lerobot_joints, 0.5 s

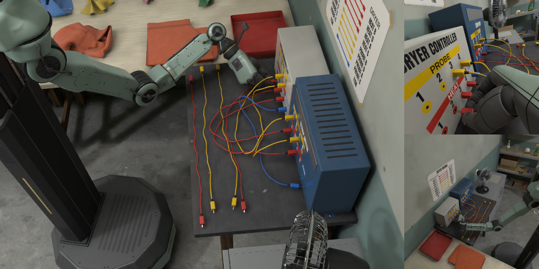R joints -48 34 70 -57 -90 134, 689 361 48, 73 16 -67, 22 -98 0, 1, tips 20 41 148, 22 70 150, 8 54 75, -13 52 67. Torso joints 592. Base. Camera 713 -761 1222, -16 58 -80, 98 17 -7
{"j1.pos": -47.6, "j2.pos": 33.9, "j3.pos": 70.1, "j4.pos": -56.6, "j5.pos": -89.6, "j6.pos": 134.5, "grip.pos": 1, "thumb_x.pos": 19.8, "thumb_y.pos": 41.5, "thumb_z.pos": 148.1, "index_x.pos": 21.5, "index_y.pos": 69.8, "index_z.pos": 149.5, "middle_x.pos": 8.4, "middle_y.pos": 54.3, "middle_z.pos": 75.5, "ring_x.pos": -13.5, "ring_y.pos": 52.2, "ring_z.pos": 67.0, "t1.pos": 592.3, "forward.pos": 0.0, "left.pos": 0.0, "turn_left.pos": 0.0}

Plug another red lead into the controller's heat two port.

{"j1.pos": -47.4, "j2.pos": 38.1, "j3.pos": 62.7, "j4.pos": -56.9, "j5.pos": -91.3, "j6.pos": 138.8, "grip.pos": 0, "thumb_x.pos": 20.5, "thumb_y.pos": 53.9, "thumb_z.pos": 144.8, "index_x.pos": 23.5, "index_y.pos": 57.3, "index_z.pos": 145.5, "middle_x.pos": 8.4, "middle_y.pos": 54.3, "middle_z.pos": 75.2, "ring_x.pos": -13.5, "ring_y.pos": 52.3, "ring_z.pos": 67.0, "t1.pos": 592.4, "forward.pos": 0.2, "left.pos": 0.0, "turn_left.pos": 0.0}
